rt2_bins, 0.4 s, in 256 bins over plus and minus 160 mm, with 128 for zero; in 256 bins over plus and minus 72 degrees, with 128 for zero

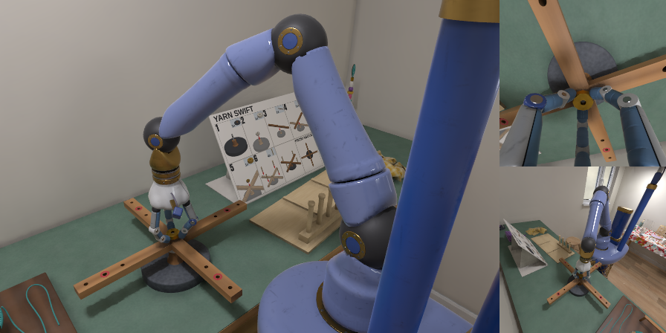R 468 163 927, 0 0 -100, 74 68 0, 25, tips 0 -20 145, 19 9 145, -18 10 145. Base. Camera -169 472 1471, 67 -58 -47, -65 -76 1

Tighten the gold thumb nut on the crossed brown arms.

0 128 129 128 128 129 47 236 128 128 128 128 129 128 128 128 128 128 128 128
